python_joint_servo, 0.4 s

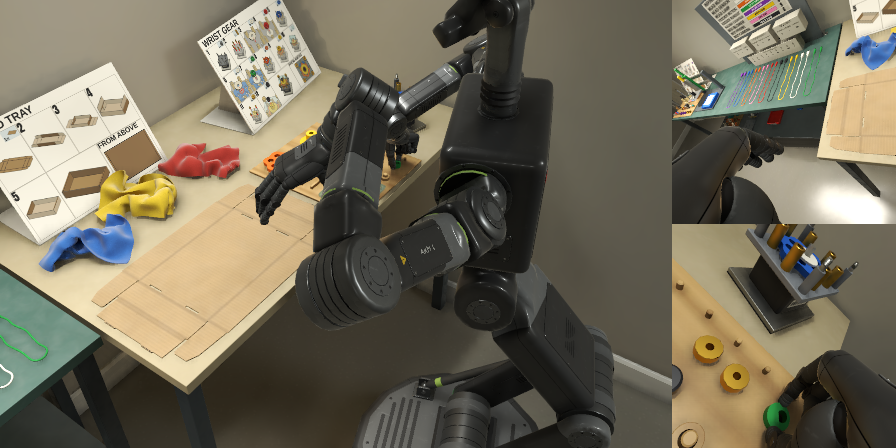R joints 19 77 -48 128 41 -108 148, 256 -436 23, 0 -1 -100, -16 -99 1, 10, tips 16 32 123, 16 69 125, 7 45 63, -10 42 56, -22 42 51. L joints 139 63 -86 140 -78 107 -87, 276 240 387, 0 0 -100, -94 -34 0, 96, tips 15 12 123, 21 -106 124, 4 -106 125, -13 -107 122, -28 -104 102. Torso joints 323. Base. Camera -34 1056 1069, 23 -74 -64, -96 -27 -3
right.servo_j([0.331, 1.337, -0.845, 2.236, 0.716, -1.879, 2.587])
right.gripper.move(0.010)
right.move_thumb(0.016, 0.032, 0.123)
right.move_index(0.016, 0.069, 0.125)
right.move_middle(0.007, 0.045, 0.063)
right.move_ring(-0.010, 0.042, 0.056)
right.move_little(-0.022, 0.042, 0.051)
left.servo_j([2.420, 1.107, -1.496, 2.446, -1.353, 1.872, -1.516])
left.gripper.move(0.096)
left.move_thumb(0.015, 0.012, 0.123)
left.move_index(0.021, -0.106, 0.124)
left.move_middle(0.004, -0.106, 0.125)
left.move_ring(-0.013, -0.107, 0.122)
left.move_little(-0.028, -0.104, 0.102)
torso.move(0.323)
base.move(0.000, 0.000, 0.000)

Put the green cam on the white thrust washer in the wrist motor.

right.servo_j([0.338, 1.350, -0.832, 2.252, 0.742, -1.880, 2.583])
right.gripper.move(0.000)
right.move_thumb(0.017, 0.043, 0.120)
right.move_index(0.018, 0.051, 0.120)
right.move_ring(-0.011, 0.043, 0.056)
